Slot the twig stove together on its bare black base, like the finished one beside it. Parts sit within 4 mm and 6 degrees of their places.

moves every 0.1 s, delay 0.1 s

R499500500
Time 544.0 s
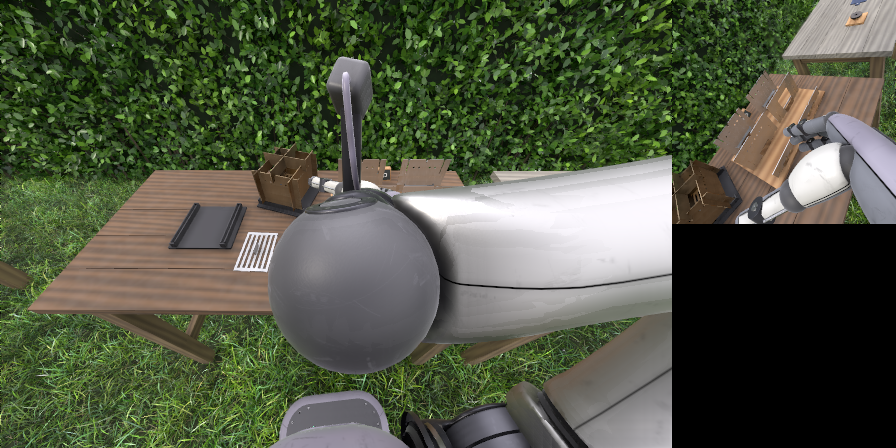C548 R505546307458537583587543525081t513490603i518589604m503590605r489590602e574521268

R499498500
R499493500e500493500
R499485500e500486500
R499478500e500478500
R499471500e500474499
R499467500e500472499
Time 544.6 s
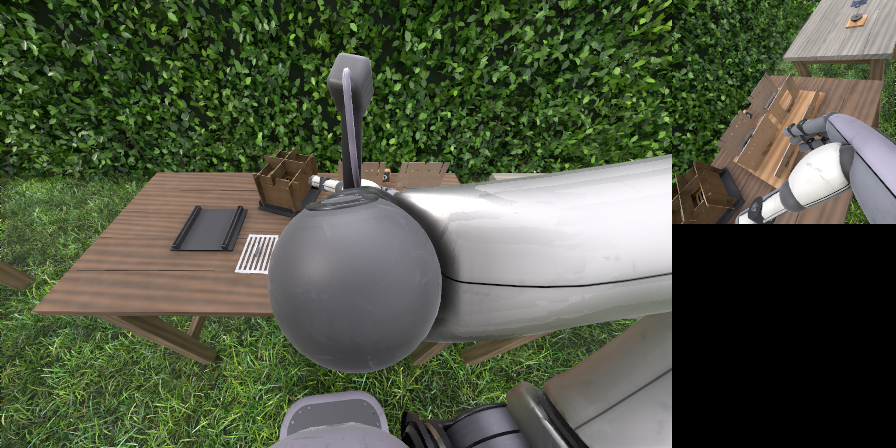C548 R505546307458537583587543524081t513490603i518589604m503590605r489590602e574521268

R499468500e500472499
R498471499e500473500
R498473499e500474500
R498474500e500474500
R499474500e500474500
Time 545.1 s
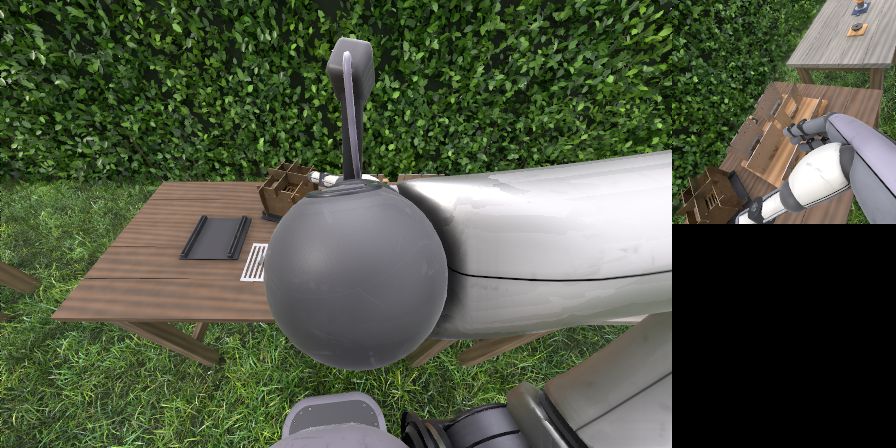C548 R505544307458537583587543524081t513490603i518589604m503590605r489590602e574521267

R499474500e500474500
R499475500e500474500
R499475500e500474500
R499474500e500474500
R499474500e500474500
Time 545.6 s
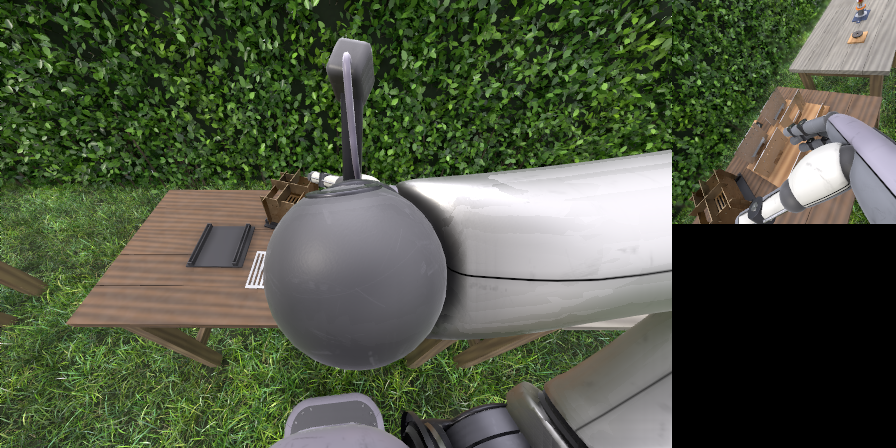C548 R505544307458537583587543524081t513490603i518589604m503590605r489590602e574521267

R499476500e500474500
R499480500e500474502
R499487500
hold
hold
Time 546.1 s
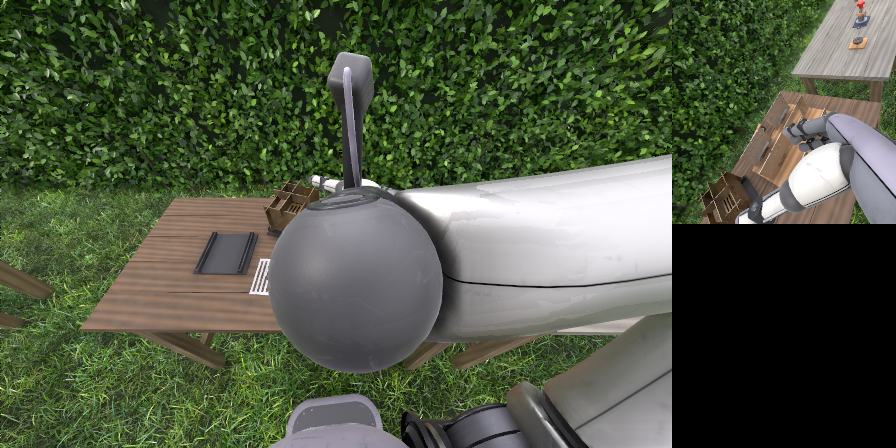C548 R505546307458537583587543525081t513490603i518589604m503590605r489590602e574521268

hold
B501500501
B505502510
B512506524
B521511540
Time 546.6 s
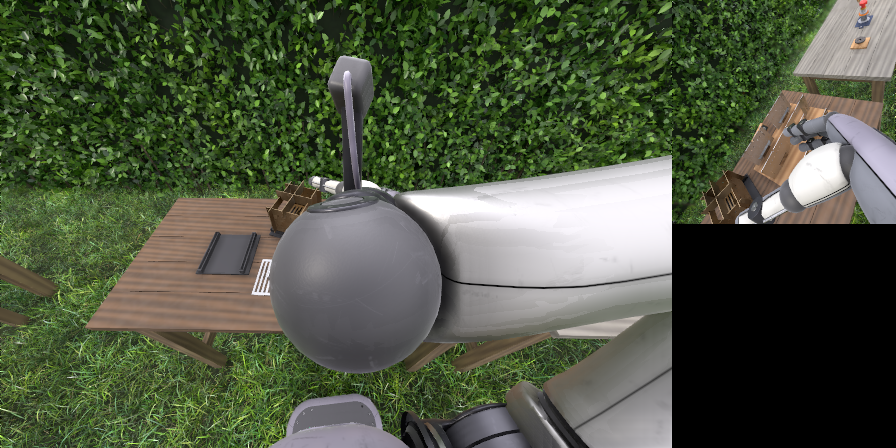C548 R505546307458537583587543525081t513490603i518589604m503590605r489590602e575521268

B528515553
R495501505 B532517563
B534518568
B535519569
B534519566
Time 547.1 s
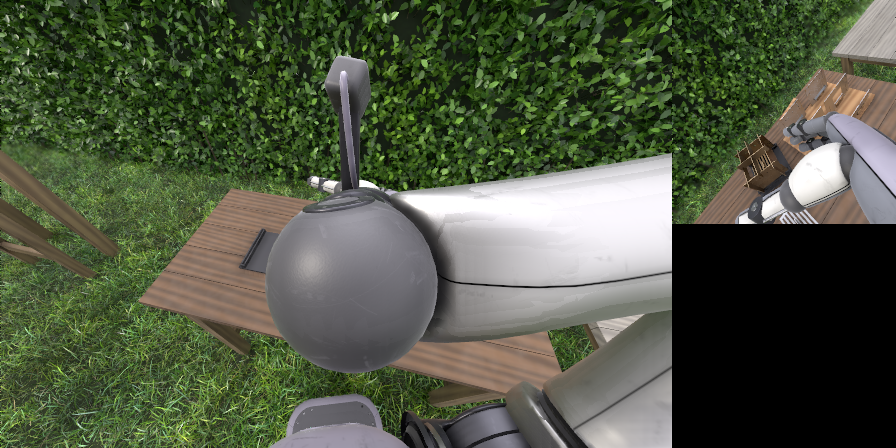C548 R505546307458537583587543524081t513490603i518589604m503590605r489590602e576521264

B530516559
B524513549
B517509535
B510505519
hold
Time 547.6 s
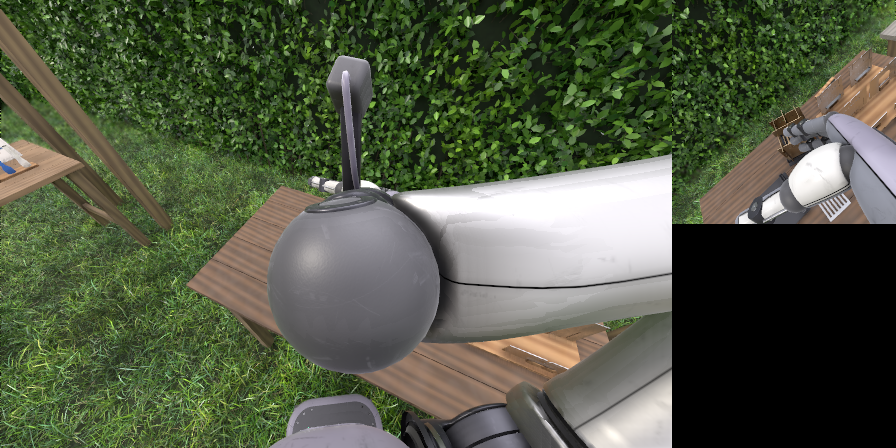C548 R505546306458538583587543524081t513490603i518589604m503590605r489590602e576521266

hold
hold
R499500500
hold
hold
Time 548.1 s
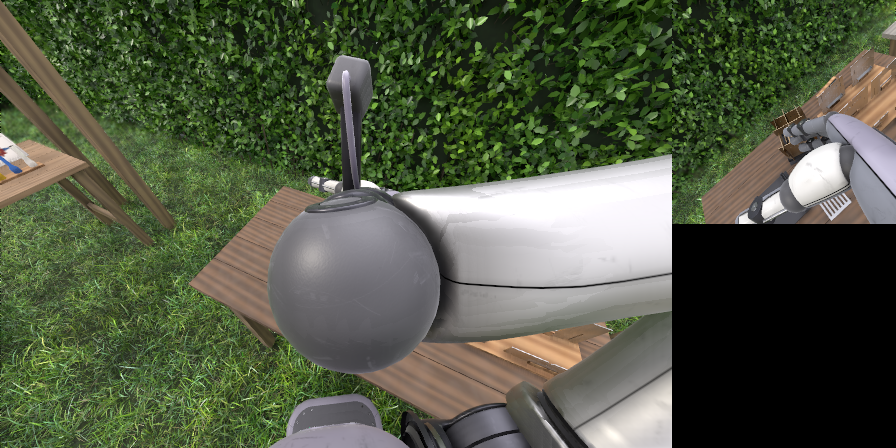C548 R505546307458537583587543525081t513490603i518589604m503590605r489590602e574521268

hold
hold
hold
Ri501500500r500493501
Rm501500500r500468497
Ri502500500m502500500r501447475
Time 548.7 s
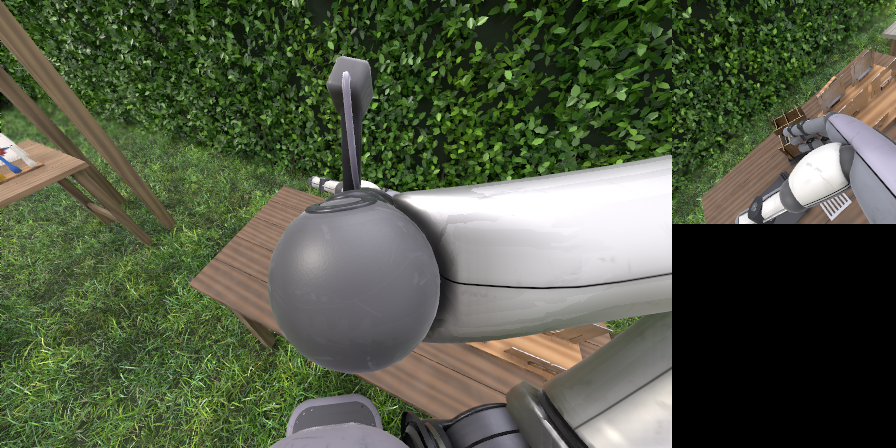C548 R505546307458537583587543524081t513490603i518589604m503590605r489588602e574521268

Rr502456458
Rr501479463
Rr501496480
hold
Rr500500495
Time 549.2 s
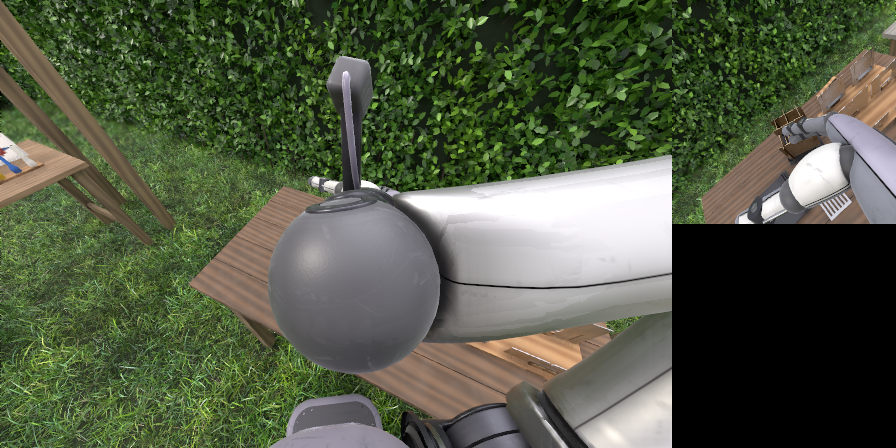C548 R505546307458537583587543524081t513489603i520589604m505590605r491534561e574521268

R503500501t500508501i500489501m500492500
R512499503499499499500t500512501i500485501m500488500
R523503512498498497500t500513501i500487500m500488500
R533510525495496493500t500512500i500489500m500488500
R543517533493494490500t500512500i500488500m500488500
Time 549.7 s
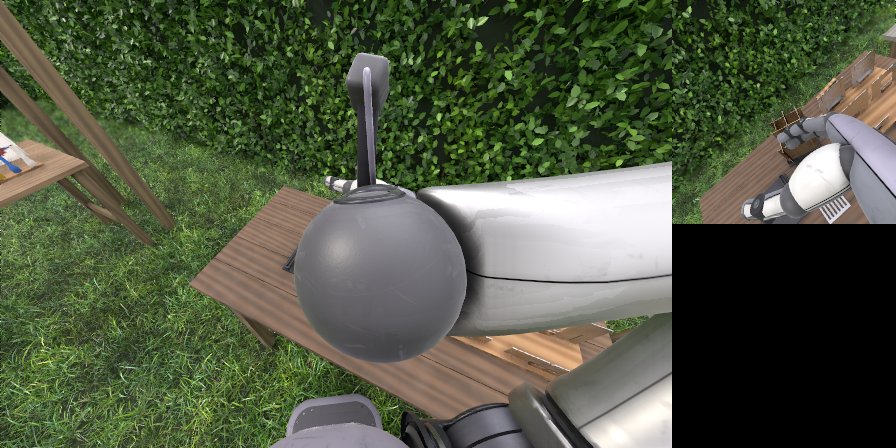C548 R509546308458538582587542525064t513501605i520575605m505579605r491534556e579524267

R551520535491492487500t500512500i500488500m500488500
R557521531490491485500t500512500i500493500m500488500
R561520526490491485500t500509500i500495500m500495500
R563520521490491485500t500503500i500497500m500495500
R563521518490491485500t500499500i500499500m500499500
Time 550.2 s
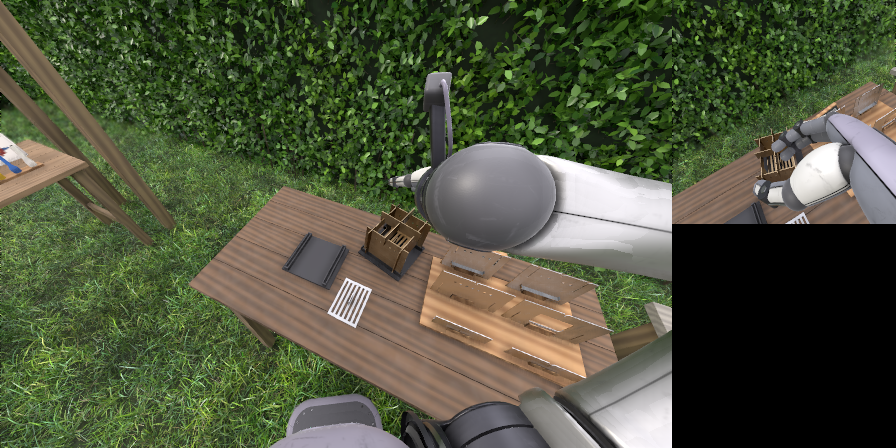C548 R530555321458556571590530530031t513518605i520561605m505561605r491534556e596543264

R564522515489490484500t500507498i500495499m500495499r500500499
R564524512489490483500t500502500i500499500m500498500
R563525508489490483500t500507499i500496499m500496499
R561526504488490482500t500499500i500501500m500501500
R558527500488489482500t500498500m500501500r500500501
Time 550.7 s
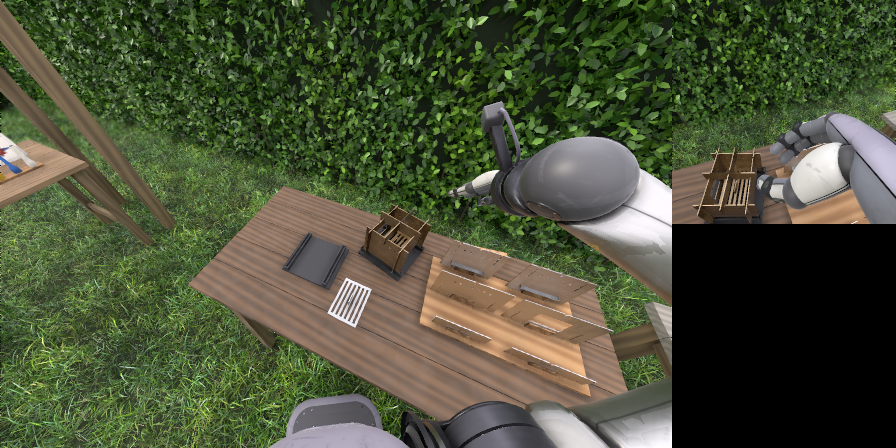C548 R558565327463575555590515540022t513522604i520556605m505557605r491534555e606565254

R554528497487489481500
R550528496487489481500
R548528497487489481500
R548529499487489482500
R549530502487489482500
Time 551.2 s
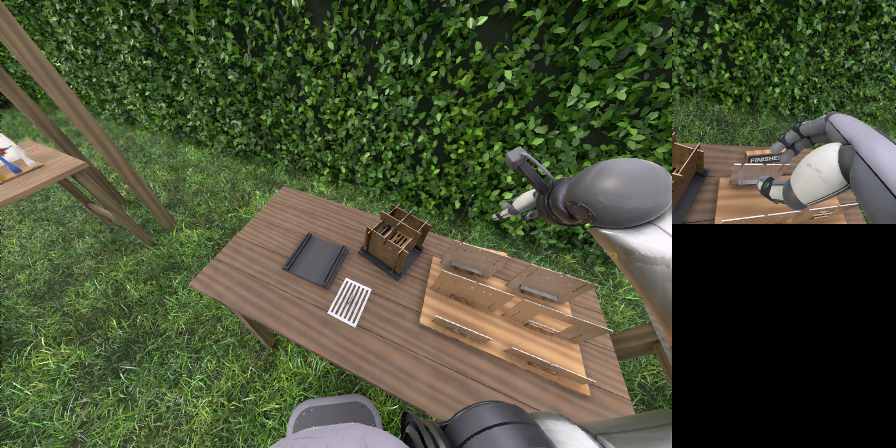C548 R582577325478591535585500553025t513521604i520557605m505558605r491534556e608579245

R549530503488488482500i500501500
R549530503488488482500
R548530501488489481500
R548531500487489481500
R546532499487489481500
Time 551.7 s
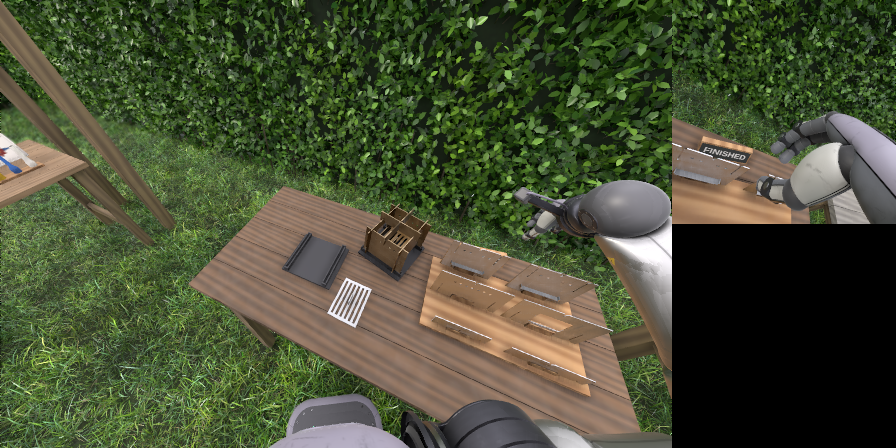C548 R604591325499599515573491567025t513520604i520558605m505558605r491534556e607586239

R546532498488489482500
R545532498488489482500
R546533497488489482500
R546534498487488481500
R547535499487489482500
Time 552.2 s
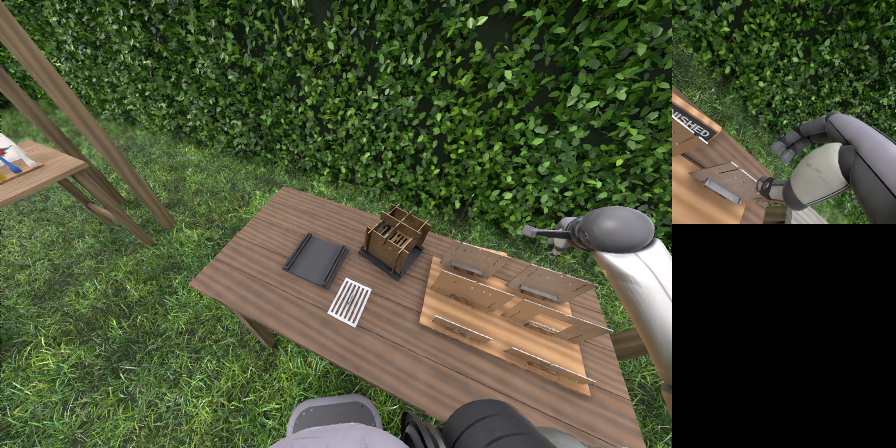C548 R625605324524597498558487580025t513520604i520558605m505558605r491534556e606589235

R548537501489490483500
R549539502491492486500
R543539502494494490500
R532535502
R519525502499498497500
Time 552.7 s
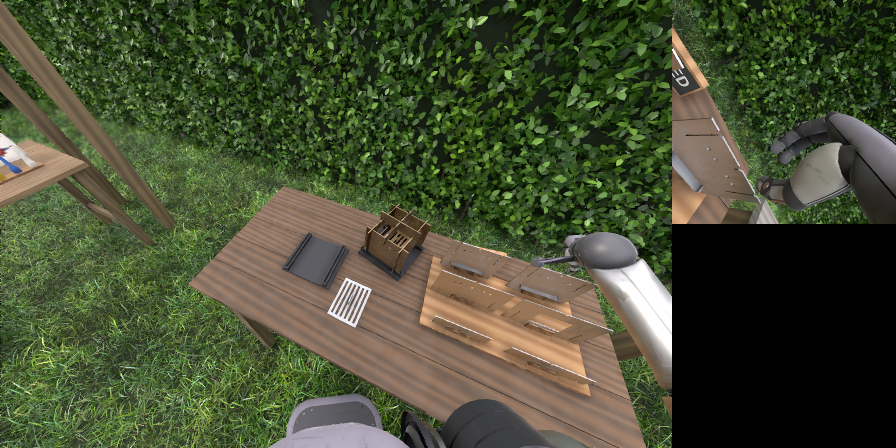C548 R647621324546588488544489589025t513520604i520558605m505558605r491534556e607588234

R508514501
hold
hold
R499499500
hold
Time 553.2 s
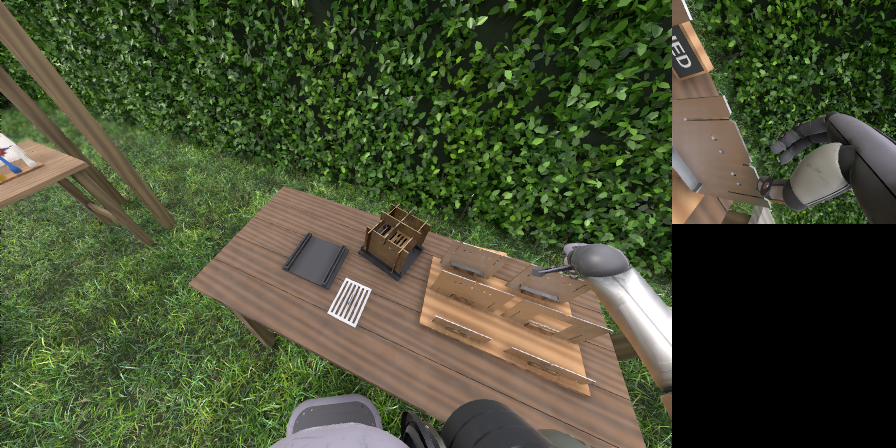C548 R652628324548587488542489590025t513520604i520558605m505558605r491534556e607587235

hold
hold
R498498500
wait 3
R498506501500500501500t500503500i500497500m500496500
R498514501t500504500i500496500
R499522501i500496500m500496500
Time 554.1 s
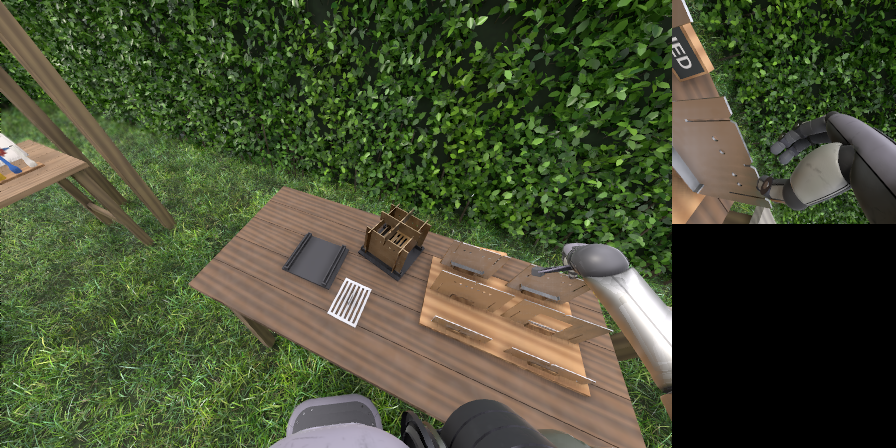C548 R652628325548587488542489590022t513522604i520557605m505556605r491534556e607587235

R499525500t500503500i500496500m500496500
R499522500t500503500i500496500m500496500
R499517500t500503500i500496500m500495500
R499510500t500503500i500496500m500495500
Rt500503500i500496500m500495500
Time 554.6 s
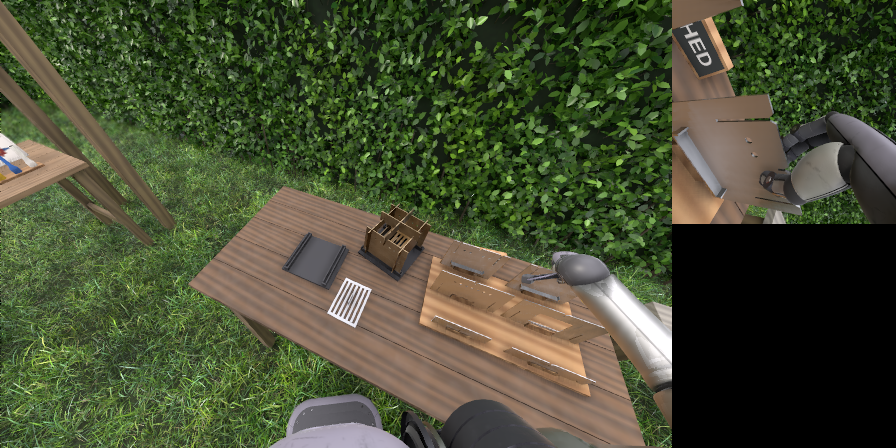C548 R652638325548587488542490590011t513527604i520551605m505550605r491534556e607587236

Rt500503500i500496500m500495500
Rt500503500i500495500m500495500
Rt500503500i500495500m500496500
Rt500504500i500495500
Rt500501499i500499499m500499499
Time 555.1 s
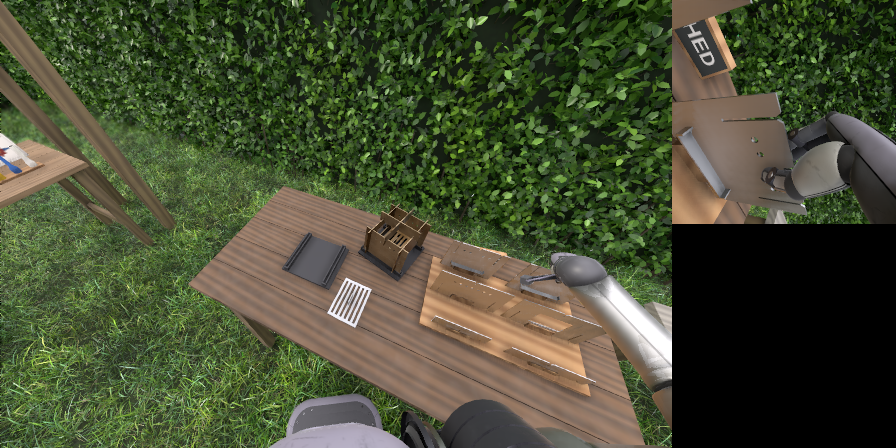C548 R652638325548587488542490590001t513530604i520544606m505543606r491534556e607587236

Rt500506498i499498499m500497498r500500498
Rt501510496i498497498m499494497
Rt501511496i499496498m499494497r500500497
Rt501511496m499493497
Rr500500498
R499494500r500500498
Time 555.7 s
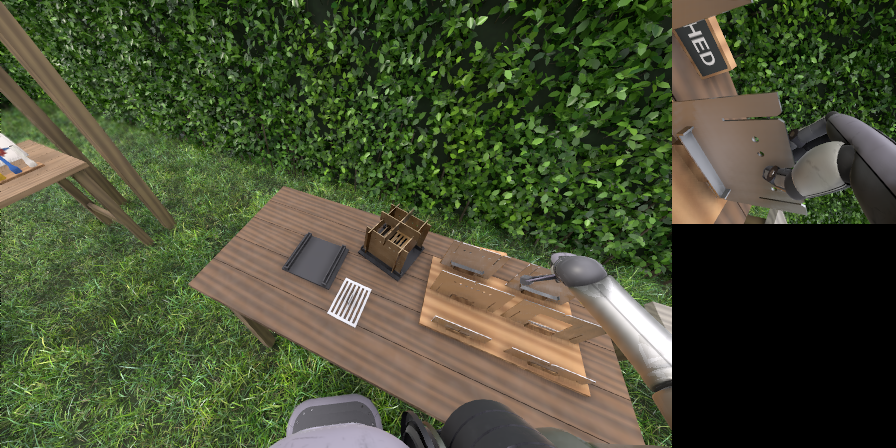C548 R652638325547587488542490590000t513532604i520542604m504542605r491534553e607587236

R499486500r500500498
R497474499
R495464498r500501498
R487456493500499500500
R475451487500497500500
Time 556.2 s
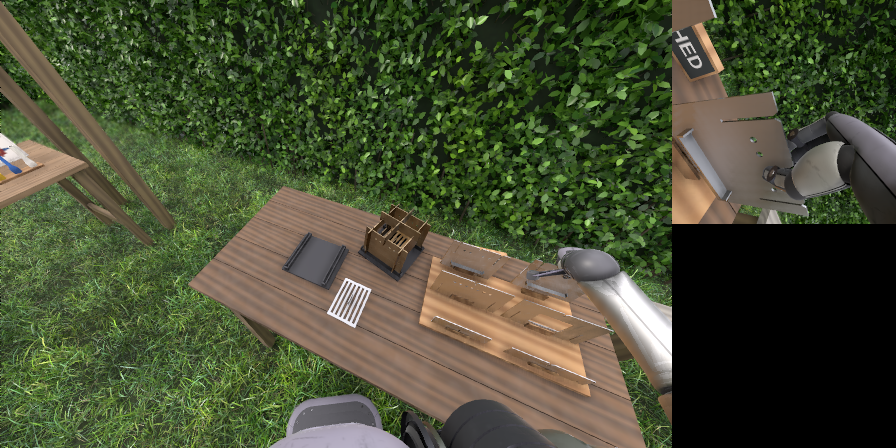C548 R651630324547587488542490590000t513532604i520542604m504542605r491534550e607587235

R463450485500494500500r500501498
R454451491500491499500
R447454500500488500500
R443459508500486500500
R439464512499485500500
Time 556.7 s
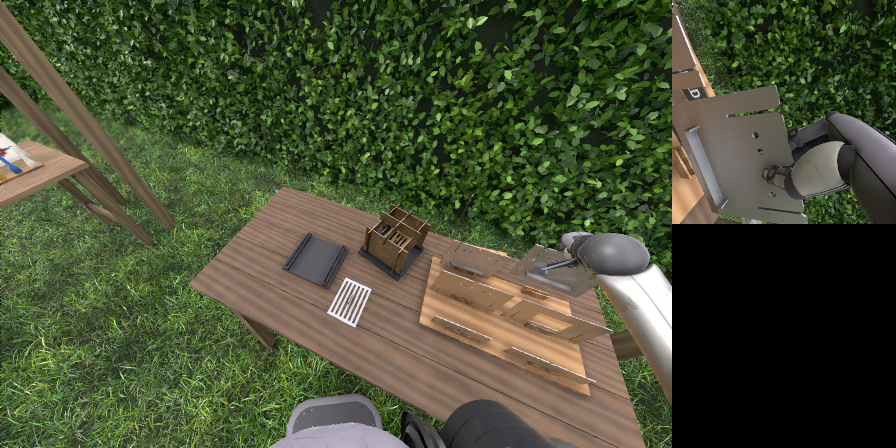C548 R634611321549587494531489594000t514532604i520543605m504541605r491536548e606589229

R437468514499484500500
R435471515500484500500t499511496r500501499
R435475515500484500500
R434478515500484500500
R433481516500484500500
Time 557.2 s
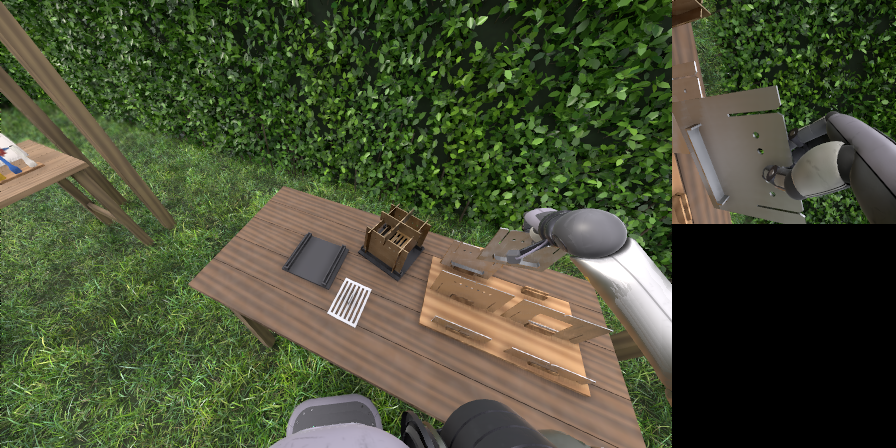C548 R608598328549587505509490599000t513532604i520543605m504541605r491536547e607586234

R433483516500483500500
R433485517500483500500
R433487517500483500500
R432488517500484500500
R432490517500484501500
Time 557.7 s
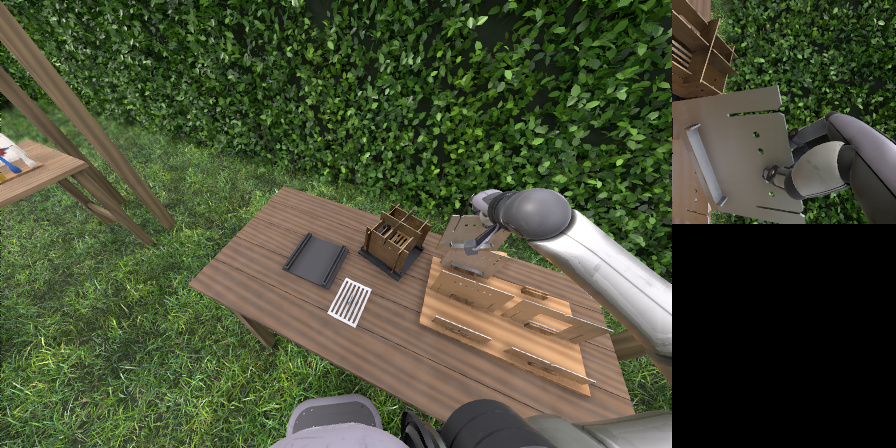C548 R580592336547587517484490598000t513532604i520543605m504541605r491536547e608577247

R432492517500484501500
R432494517500484501500
R432496517500484500500
R432498517500483500500
R432499517500483500500
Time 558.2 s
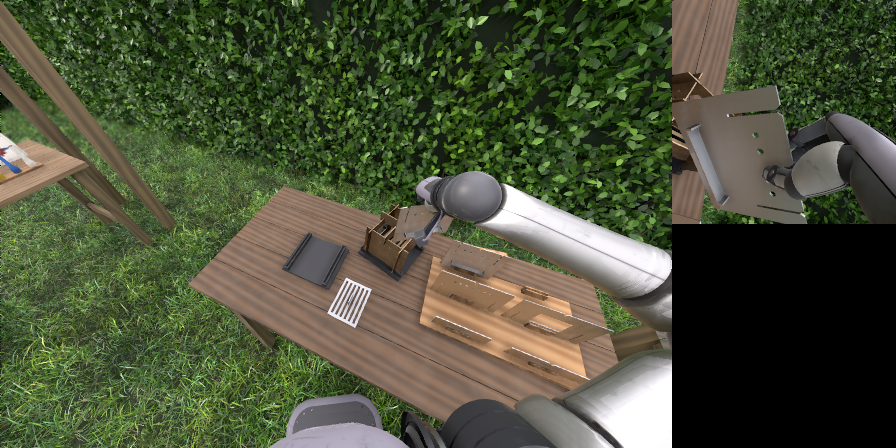C548 R551590344541587527462490592000t513532604i520543605m504541605r491536547e603563264

R432501516501483500500t498511496
R432503516501484501500
R432506516501484501500e466487539
R433507517500484501500
R433510517500483500500
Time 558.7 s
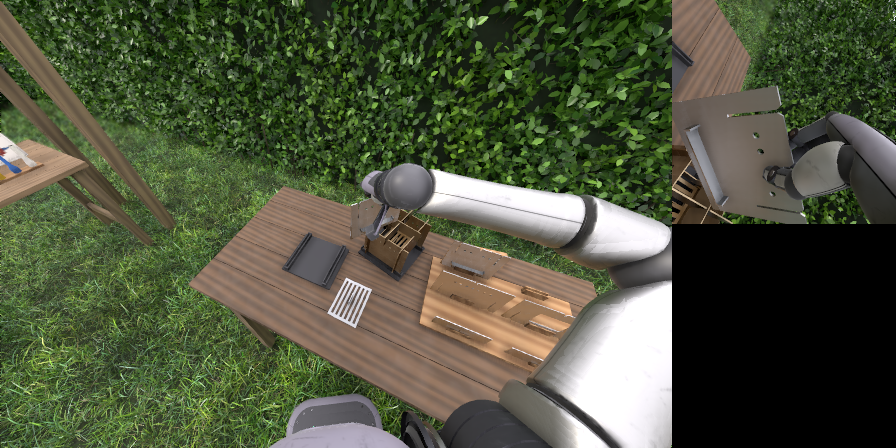C548 R523591352533587536441489580000t513532604i520543605m504541605r491536547e591553281

R434512517500483500500
R435516516501483500500
R436520515501484500500e459507530
R438524514501484500500
R440529514501484501500
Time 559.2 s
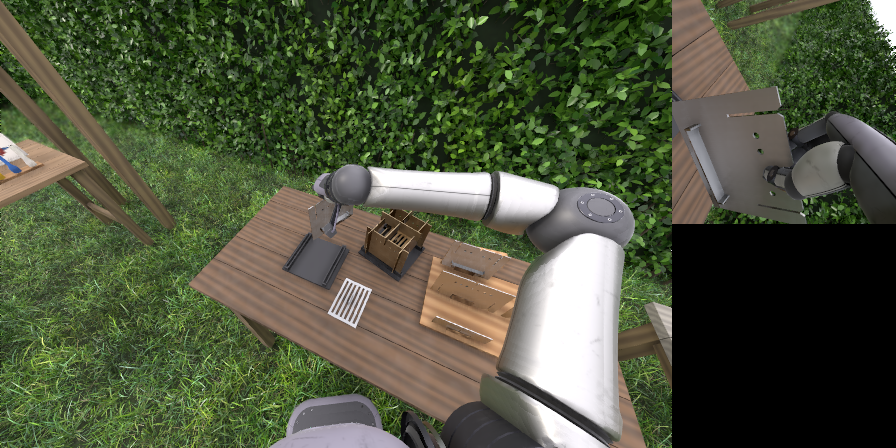C548 R495599359524587543423490564000t513532604i520543605m504541605r491536547e573552296

R444535513500484501500
R449542512500485500500
R457548510501487500500e466530517
R466554507501491500500
R477553505501494500500
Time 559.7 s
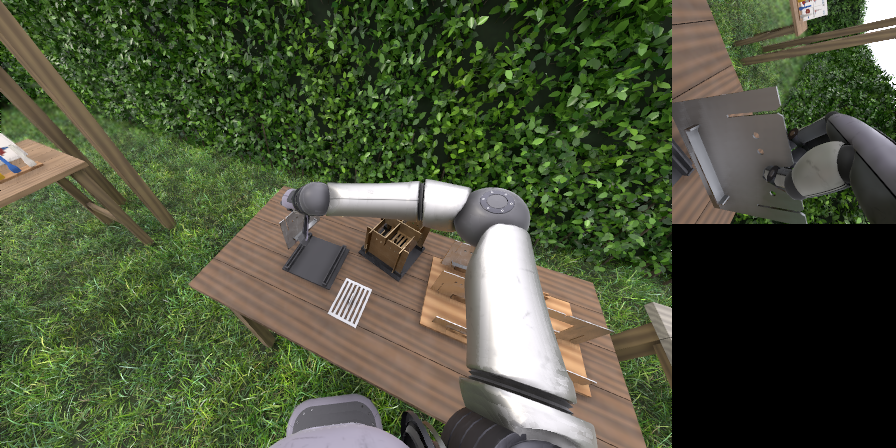C548 R473616365514587547412490546000t513532604i520543605m504541605r491536547e556560306

R488545502
R495531500
R498516499m500494496
hold
hold
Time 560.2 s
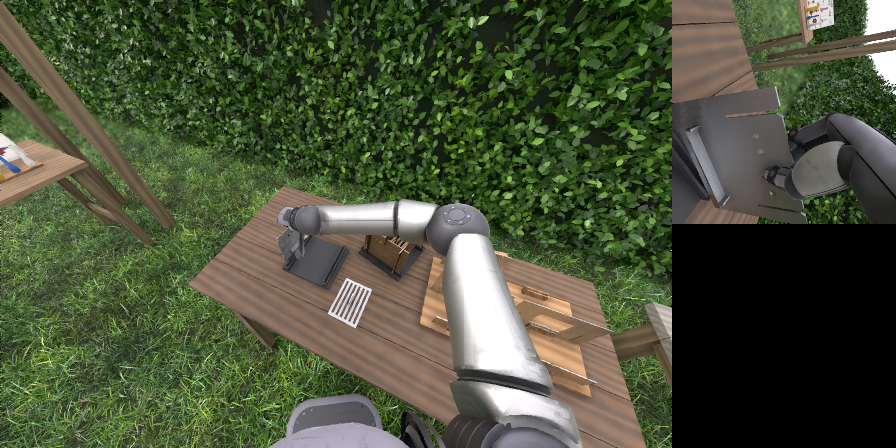C548 R468632366512587548410489542000t513532604i520543605m504541605r491536547e549570309

hold
hold
hold
R500498498
R501497497
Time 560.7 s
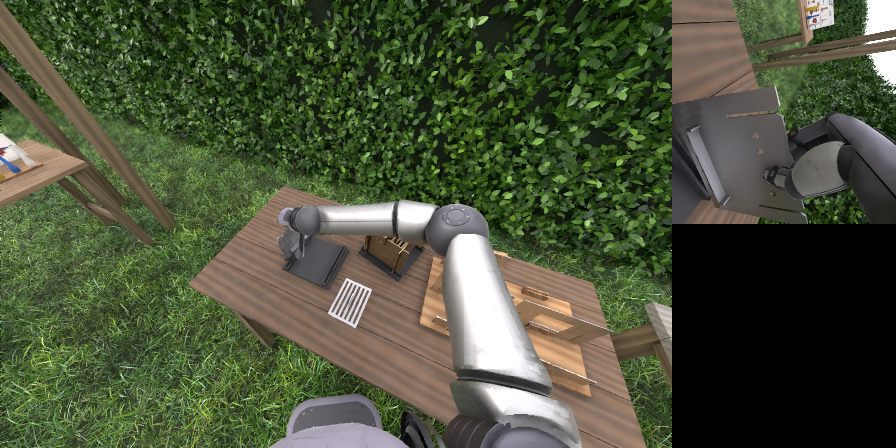C548 R468632367512587548410489542000t513532604i520543605m504541605r491536547e549570309

hold
hold
hold
hold
R499499499499498500500
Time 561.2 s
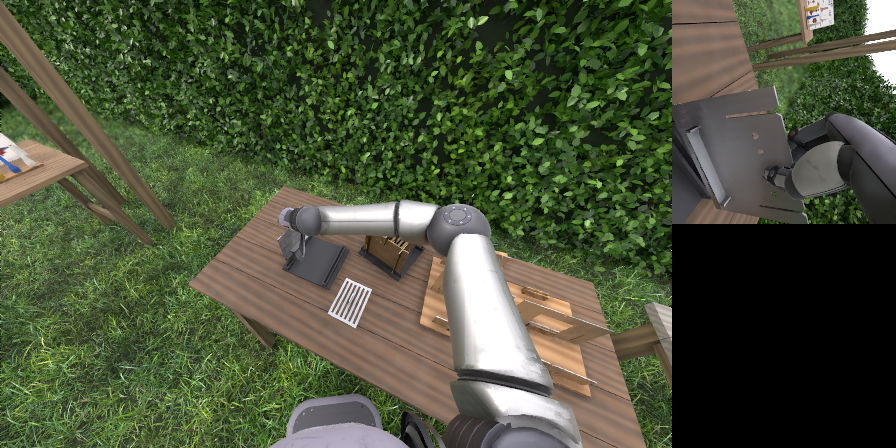C548 R468632366512587548410489543000t513532604i520543605m504541605r491536547e549570309

R499500499499495500500
R499500498498493501500
R499500498498493501500
R499500498498493500500e498493500
R498501498498493500500e494488500
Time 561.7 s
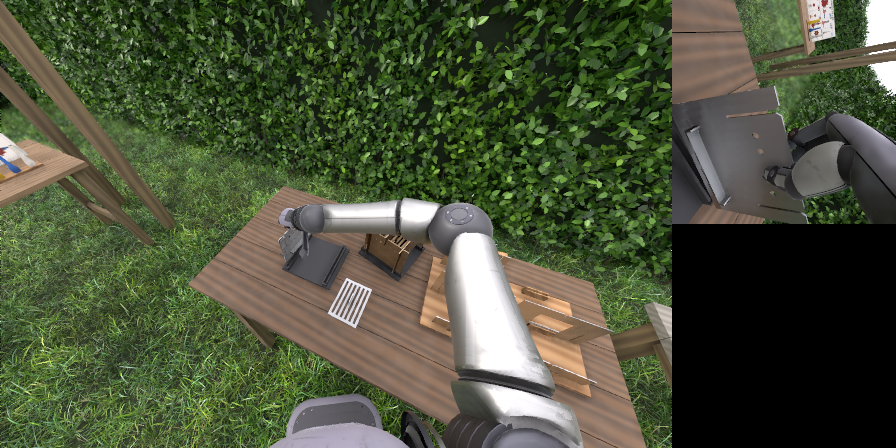C548 R468633366508588546407490536000t513532604i520543605m504541605r491536547e550569308

R498501498498492500500
R498501499498493500500e493486499
R499503499498495500500
R499506499e493494500
R500509499e494500501
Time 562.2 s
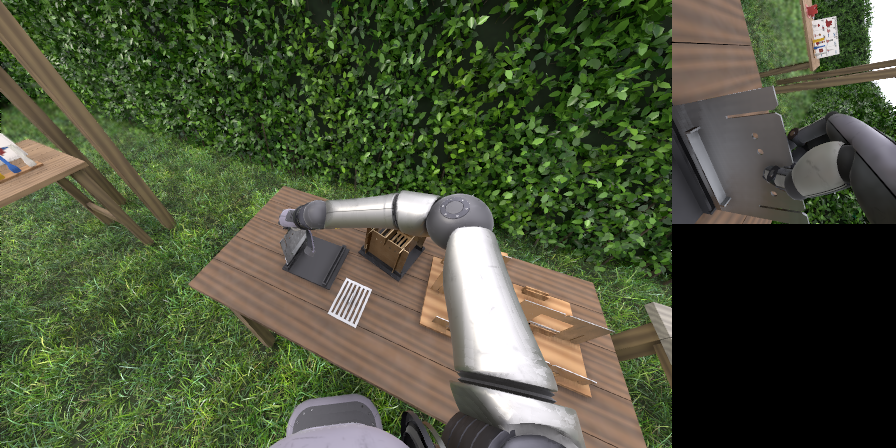C548 R467634366504590544404491527000t513532604i520543605m504541605r491536547e547565308

R500510499e494501501
R500510498e495502501
R500508498e495501501
R499505498e498501500
Re498500500
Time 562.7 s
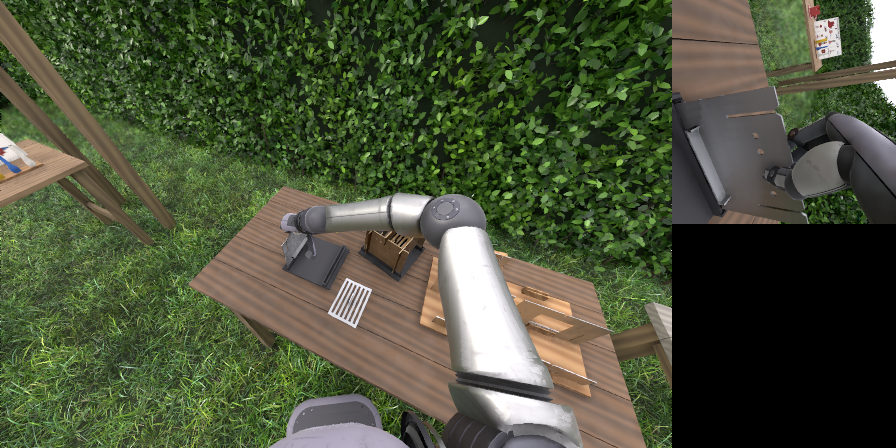C548 R468639366504590544404491527000t513532604i520543605m504541605r491536547e545565309

Rt497511496
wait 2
R500499499t499505498i499498499m500497498
R500498499t501500500i500499500m500499500e498494499
R500497499t500498500i500502500m500501500e496492499
R499495499t500498500i500503500m500503500e495488498
